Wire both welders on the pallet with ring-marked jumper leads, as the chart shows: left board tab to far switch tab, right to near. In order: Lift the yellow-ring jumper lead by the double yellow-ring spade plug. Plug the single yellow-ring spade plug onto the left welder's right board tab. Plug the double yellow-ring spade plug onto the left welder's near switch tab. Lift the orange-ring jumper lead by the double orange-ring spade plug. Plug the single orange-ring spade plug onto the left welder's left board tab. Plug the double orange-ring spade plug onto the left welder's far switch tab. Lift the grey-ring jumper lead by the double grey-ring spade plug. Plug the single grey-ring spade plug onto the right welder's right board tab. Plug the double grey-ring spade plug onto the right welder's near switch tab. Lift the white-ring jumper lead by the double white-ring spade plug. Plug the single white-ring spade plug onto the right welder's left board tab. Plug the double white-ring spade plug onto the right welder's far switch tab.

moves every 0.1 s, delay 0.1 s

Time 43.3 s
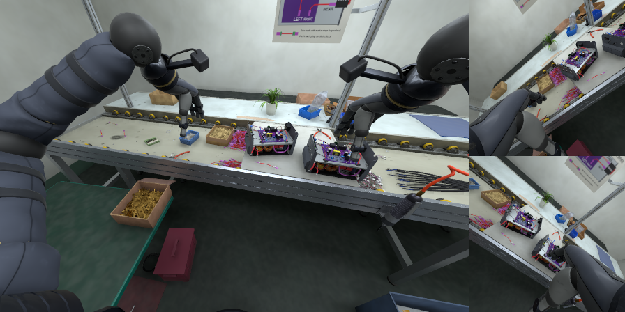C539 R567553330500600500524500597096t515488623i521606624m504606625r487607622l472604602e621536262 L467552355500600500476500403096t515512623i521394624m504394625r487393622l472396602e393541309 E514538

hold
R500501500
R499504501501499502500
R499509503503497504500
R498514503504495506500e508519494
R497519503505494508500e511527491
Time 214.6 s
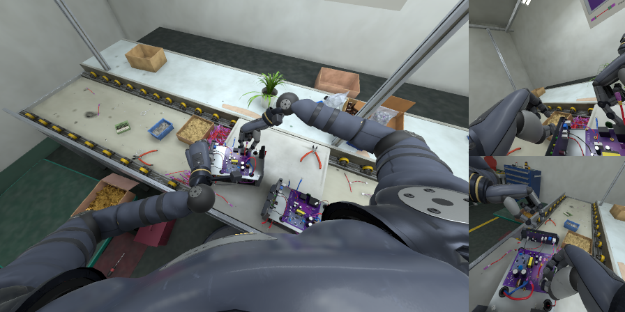C560 R511630337489590457405504532003t513534624i516559624m507545563r490543556l478542551e603583305 L475621328508576564534559426005t515468625i516439625m506456574r490460566l478461559e401612260 E487560

R511478517494510497500i499501501m500499507r500498507l501498506
R510488508492513496500i500501501r500499504
R509496501491515496500m499501504r500501503l500500503
R509500497491515496500t501499501m500500502r500500502l500500502e510492495
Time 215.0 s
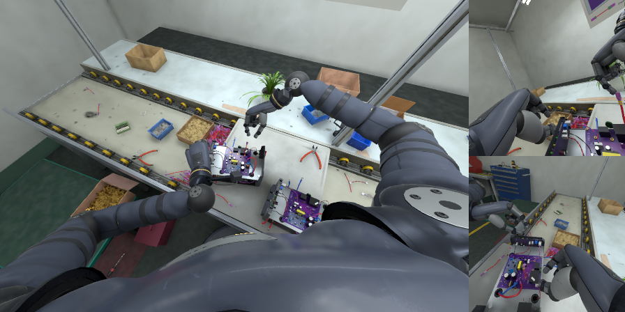C560 R516620345486587452411510544005t514533624i515561625m507544570r490541562l479539557e604579306 L475621328508576564534559426005t515468625i516439625m506456574r490460566l478461559e401612260 E487560

R508501496491515496500m500500502
R507501495491515496500m500500502
R507503494490515495500i499500500m500500502r500499501l500500501
R508502494490515496500
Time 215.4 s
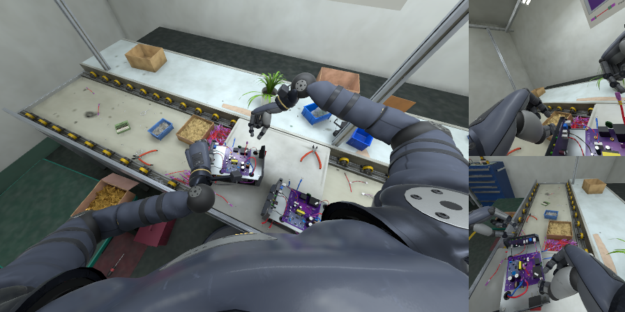C560 R519619343479580444424523561006t515532625i516561626m506544573r490541564l479539559e608576304 L475620328508576564534559426005t515468625i516439625m506456574r490460566l478461559e401612260 E487560

R508502495491515496500r500499501
R508502495491515496500
R508502494491515496500 L502500500499501500500
R507501494491515496500 L510500501493504500500
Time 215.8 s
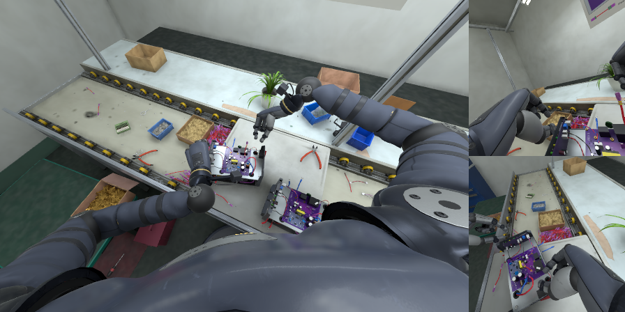C560 R522620340470573439441537572006t515532625i515561626m507544574r490540566l478539560e612574300 L475620328508576564534559426005t515468625i516439625m506456574r490460566l478461559e401612260 E487560

R507501495491515495500 L519499503487507499500
R508502495490515495500 L523498504485509499500
R508502494490515496500 L524498504484509499500e513494520
R508502494491515496500 L524499504484509499500e514493521
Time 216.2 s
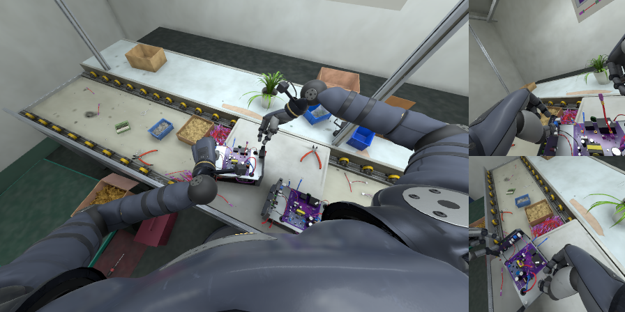C560 R525621338462568437459549577006t515532625i515561626m507544574r490540566l478539560e615571297 L481621329513584553528548417005t515468625i516439625m506456574r490460566l478461559e405611265 E487560

R508502494491515496500 L523499503484509498500e515494520
R508502494491515496500 L522499503484509497500e514494518
R508501494491515496500 L522498504485510497500
R507501494491515496500 L518498505487510494500
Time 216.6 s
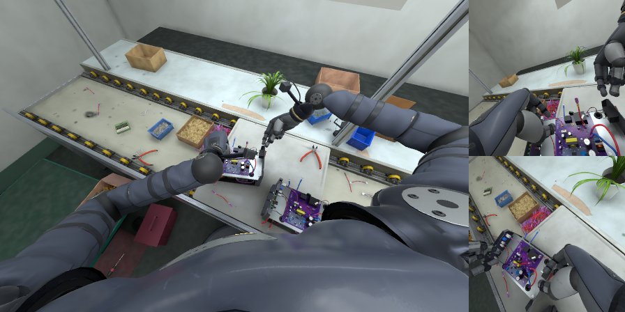C560 R528621335450560438484563576006t515532625i515561626m507544574r490540566l478539560e618569294 L493621329521594526515523404005t515468625i516439625m506456574r490460566l478461559e412609274 E487560

R507502493491515495500 L513498504488509490500
R507502493490515495500 L507497504491508486500
R508501493490515496500 L502497504494506484500
R507502493491515496500 L498497503496505483500
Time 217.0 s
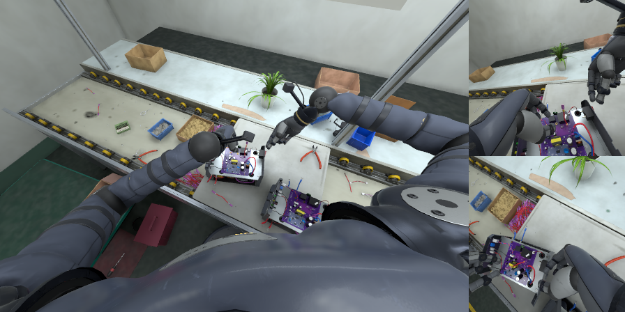C560 R531622333439556443505574567006t515532625i515561626m507544574r490540566l478539560e621567291 L499620330536593505503504400005t515468625i516439625m506456574r490460566l478461559e412607275 E487560

R507504493491515496500 L496498503498504482500
R504511494492512496500 L494498503499504482500
R500518496494509497500 L494498503499504482500
R496519499497505499500 L494499503498504481500
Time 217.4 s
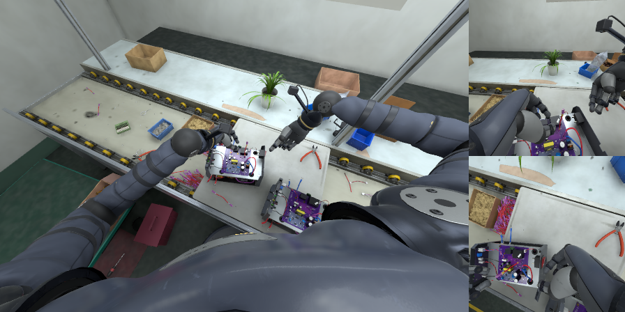C560 R534624330431552450523581553006t515532625i515561626m507544574r490540566l478539560e622565289 L499618332560580497496500400005t515468625i516439625m506456574r490460566l478461559e405610268 E487560

R494517501499502500500 L494499503498503481500
R495510501 L494498504499503482500e486498486
L495498503499504482500
L495499503499504482500
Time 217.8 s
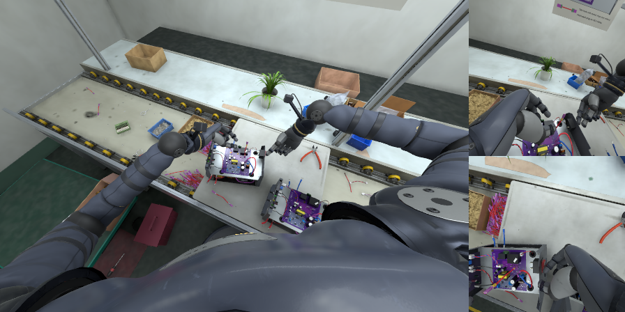C560 R532631330429551452526583550006t515532625i515561626m507544574r490540566l478539560e621569290 L498617333579561492490499400005t515468625i516439625m506456574r490460566l478461559e399610260 E487560

L495499503499503483500
L496499502499501489500
hold
hold
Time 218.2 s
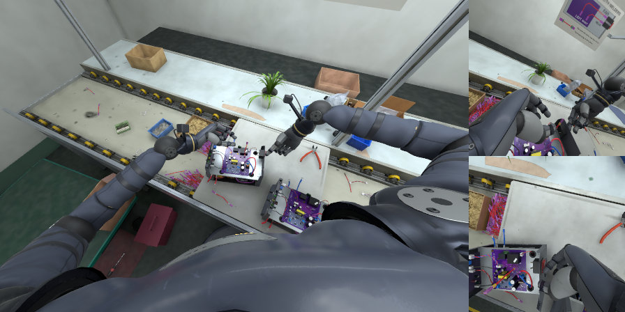C560 R532631330429552452527583550006t515532625i515561626m507544574r490540566l478539560e621569290 L496615334590541487486500401005t515468625i516439625m506456574r490460566l478461559e396609257 E487560

hold
Rt500506500i501494500 L504504499495498497500t500499500i500501501
L508508499490495494500
Rt500506500i501493500 L509510499488493493500i500501500
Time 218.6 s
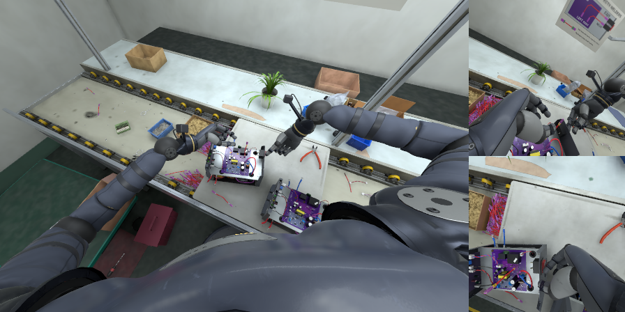C560 R532631330429552452527583550004t515533625i515561626m507544574r490540566l478539560e621569290 L497616334591539487487498401005t515468625i516439625m506456574r490460566l478461559e396610257 E487560

Rt500506499i501493499 L510510498489494494500
Rt500506499 L513509498491495495500
Rt500505498i501494498 L517508498494496496500
Rt501513495i502487495m500500498r500501498l501500498 L518507498
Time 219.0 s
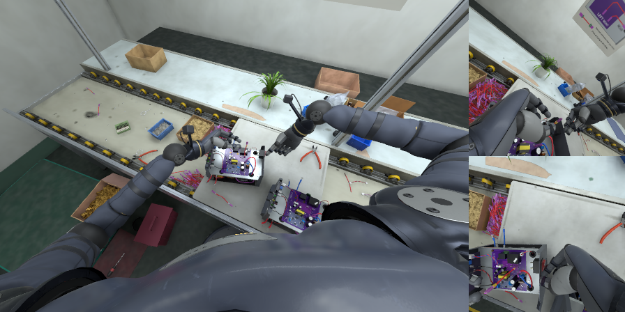C560 R532631330429552452526583550000t515540624i517553626m507544574r490540566l478539560e621569290 L502620333596528490495482402004t515467625i516440625m506456574r490460566l478461559e403616254 E487560

Rt500505498i501494498m500500497r500500497 L515505498
Rt501503499i501496499m500500497r500500497l501500497 L508502499
Rt501503499m500500497r500500497
Rm500500497l500500498
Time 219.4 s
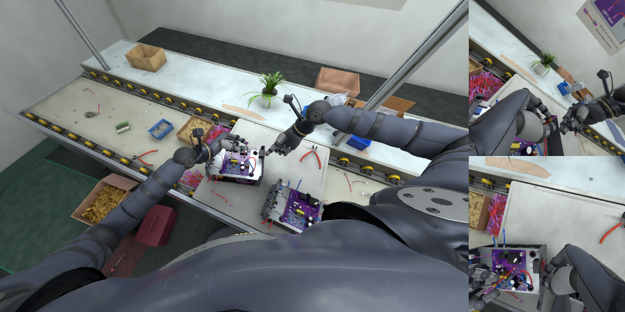C560 R531631330429552452526583550000t515541624i517552626m507544571r490540563l479539557e621569290 L508622333596526491497480402004t515467625i516440625m506456574r490460566l478461559e408619253 E487560

Rt500503499r500501498l500501498
Lt499495500i500504500
Lt499494500
Ri500497499 Lt500494500i501505500
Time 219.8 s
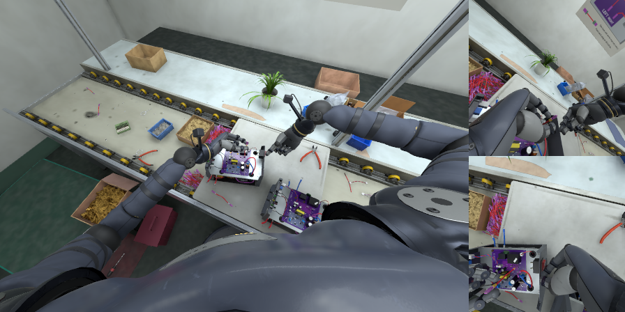C560 R532631330429552452526583550000t515540624i517552626m507544568r491541560l479540555e621569290 L508622333596526491497480402002t515466625i516441626m506456574r490460566l478461559e408619253 E487560

Lt500494500i500505500
Lt500498499i500503500
Lt501492498i501507498
Lt501487496i502512496m500500497r500500497l501500498
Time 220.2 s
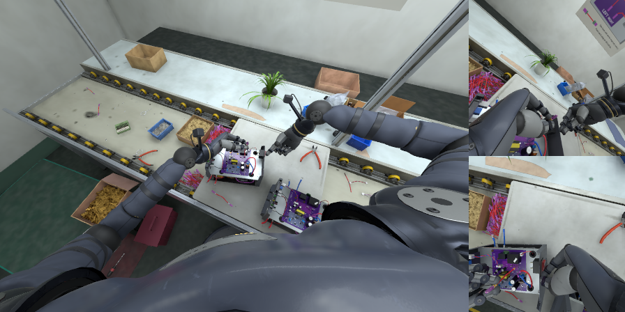C560 R532631330429552452526583550000t515540624i517552626m507544568r491541560l479540555e621569290 L508622333596526491497480402000t515461625i516444626m506456574r490460566l478461559e408619253 E487560

Ri501497499 Lt501485495i502514495
Lm500500497r500500497l501499497
L500500500500500501500m500500497r500500497
L502501500502501508500m500500497l501500498
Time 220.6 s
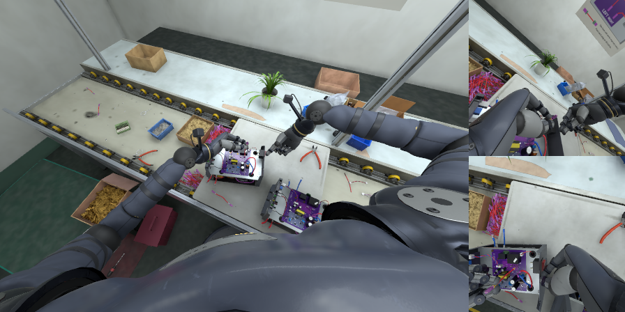C560 R532631330429552452526583550000t515540624i517552626m507544568r491541560l479540555e621569290 L508622333596526491497480402000t515460625i516445626m506456571r490460563l479460557e408619253 E487560

L504501500505502514500m500500497r500500497l500500498
L504502500506502517500
L504502500505502518500m500500497r500499497l500500498
L505502500505502518500
